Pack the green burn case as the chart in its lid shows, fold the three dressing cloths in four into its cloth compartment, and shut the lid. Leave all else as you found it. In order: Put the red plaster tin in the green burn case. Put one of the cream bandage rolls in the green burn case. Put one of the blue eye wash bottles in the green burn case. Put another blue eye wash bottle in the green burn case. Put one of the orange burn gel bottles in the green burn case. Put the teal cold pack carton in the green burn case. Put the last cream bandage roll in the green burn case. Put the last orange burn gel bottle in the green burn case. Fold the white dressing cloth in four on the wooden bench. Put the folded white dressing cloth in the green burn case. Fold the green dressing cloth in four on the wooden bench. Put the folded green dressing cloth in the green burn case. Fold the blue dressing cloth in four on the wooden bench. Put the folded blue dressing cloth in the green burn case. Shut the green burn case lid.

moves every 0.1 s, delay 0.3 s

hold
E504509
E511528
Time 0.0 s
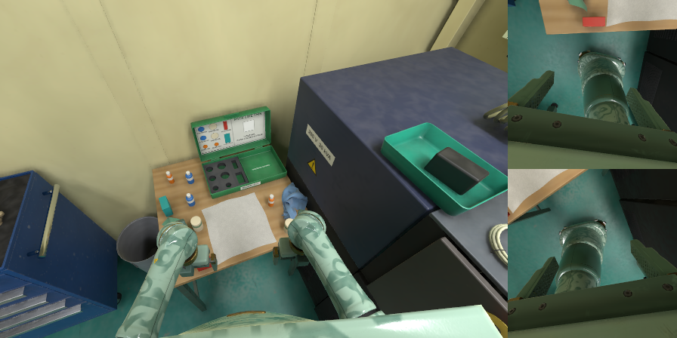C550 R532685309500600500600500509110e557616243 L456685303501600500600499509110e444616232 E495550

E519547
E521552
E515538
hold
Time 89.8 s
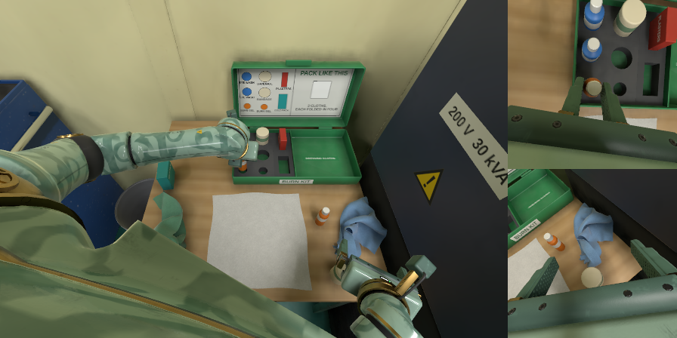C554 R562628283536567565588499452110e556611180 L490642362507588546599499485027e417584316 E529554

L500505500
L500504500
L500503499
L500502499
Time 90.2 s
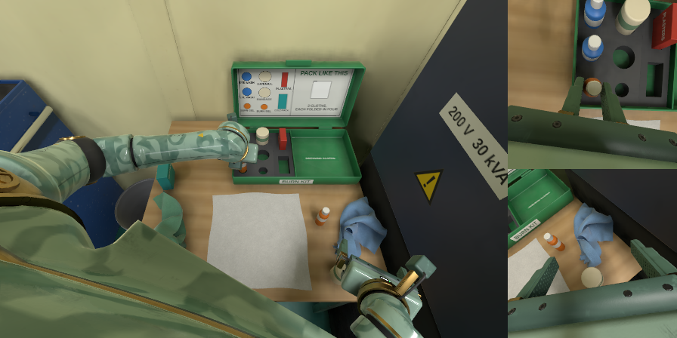C554 R562628283536567565588499452110e556611180 L490645362507588547599499485027e418585315 E529554

hold
hold
hold
L500500500
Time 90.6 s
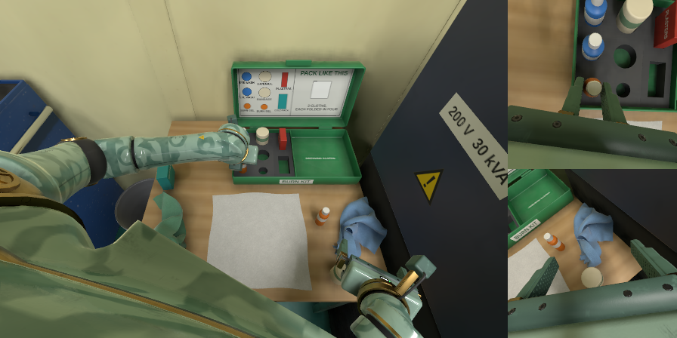C554 R562628283536567565588499452110e556611180 L490646362507588547599499485027e418585315 E529554

L500502500
L500504500
L500505499
L500506499
L500507500
L500507500
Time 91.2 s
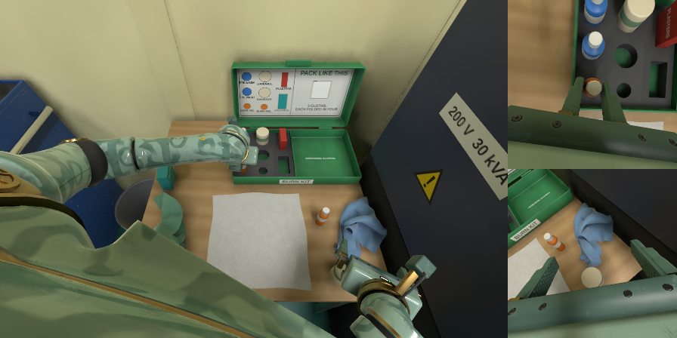C554 R562628283536567565588499452110e556611180 L490647362507588546599499485027e418586315 E529554

L500506500
L500504500
L500502500
hold
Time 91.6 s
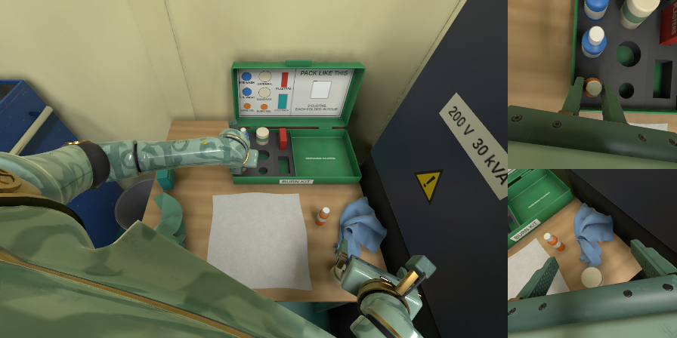C554 R562628283536567565588499452110e556611180 L491650362507588546599499485027e419587314 E529554

hold
L500501500500500500511
hold
hold
hold
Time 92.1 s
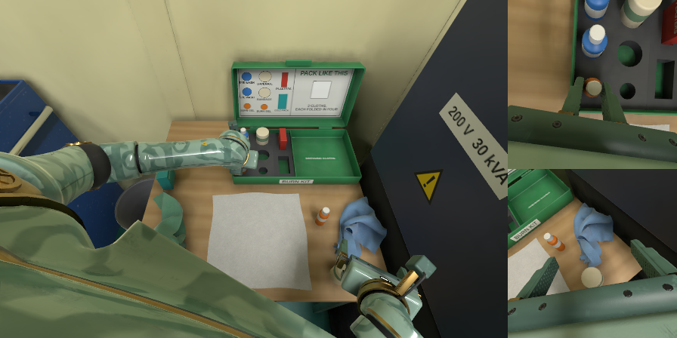C554 R562628283536567565588499452110e556611180 L491651362507588547599500485027e419587314 E529554

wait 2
L500497498
L500493497
L499488495
L498483494
L497479493
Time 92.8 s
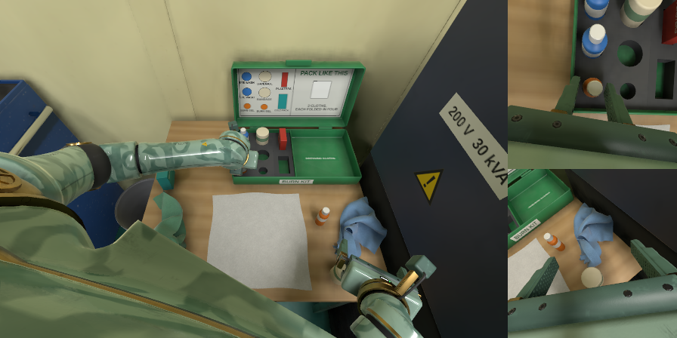C554 R562628283536567565588499452110e556611180 L491651362507588547599499485038e419587314 E529554

L496478492500499501505e492491504
L490480491500498501500
L482483491500497500504
L471488491500496500500
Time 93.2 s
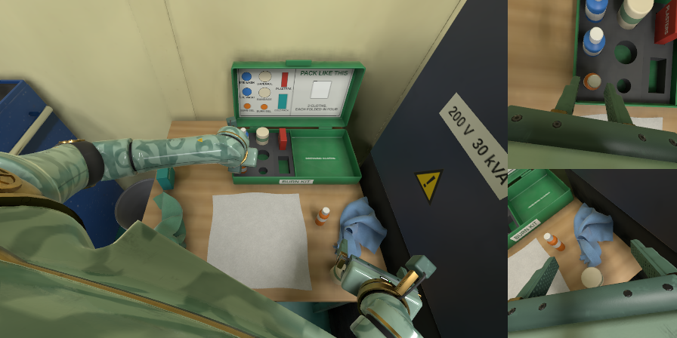C554 R562628283536567565588499452110e556611180 L490645360508588547599499485038e417585314 E529554

L464492491500495500503
L458495491500494500500
L456496491500494500504
L456497491499494501500
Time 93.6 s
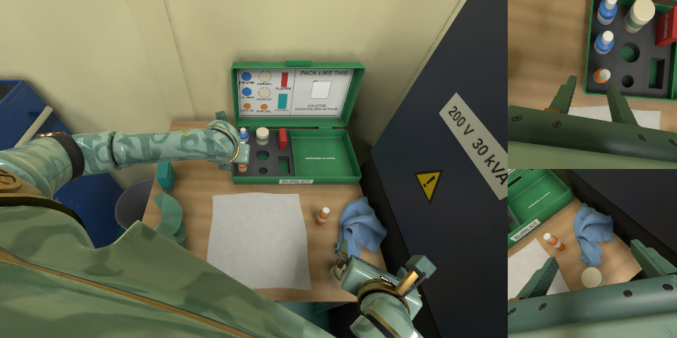C554 R562628283536567565588499452110e556611180 L483637356505588547599500489047e409581314 E529554

L456497491499494501504
L455496491500493500500
L455496491500493500500
L456497491500494501500
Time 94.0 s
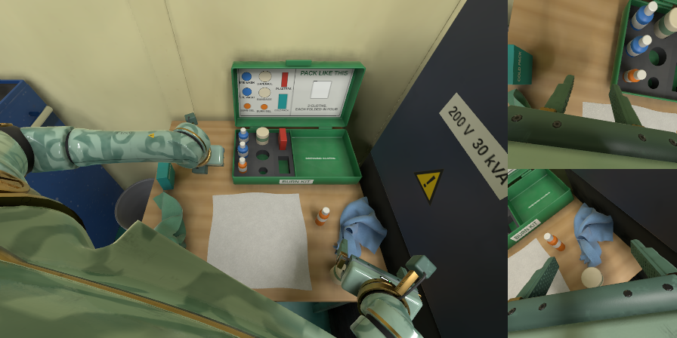C554 R562628283536567565588499452110e556611180 L465636352501588547600500498054e396571309 E529554

L457499493500495501500
L461503496500495500500
L466507500499496500500
L474511503
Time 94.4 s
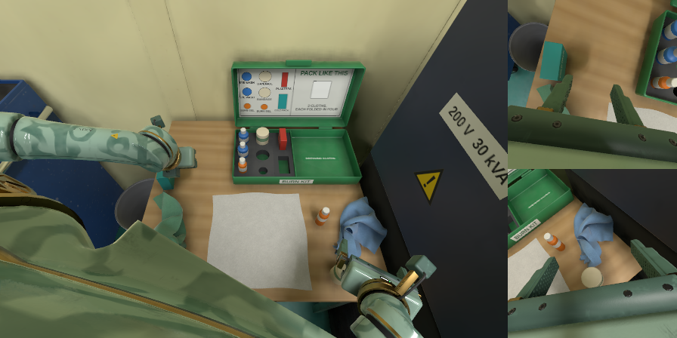C554 R562628283536567565588499452110e556611180 L446634348497588547600500507058e385555305 E529554

L480513505500499500500
L487511505
L493507504
L497503502
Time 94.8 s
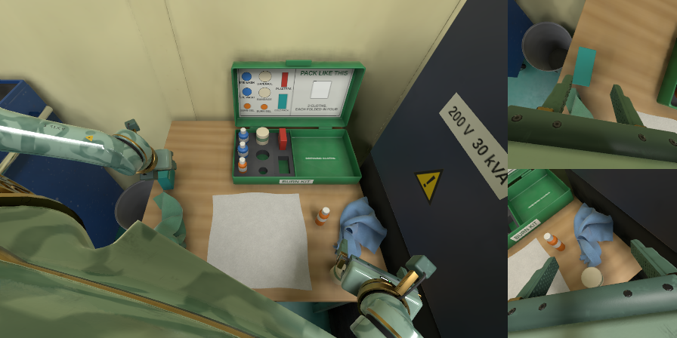C554 R562628283536567565588499452110e556611180 L432637348494588546599500513058e381544303 E529554

hold
L500500500
hold
hold
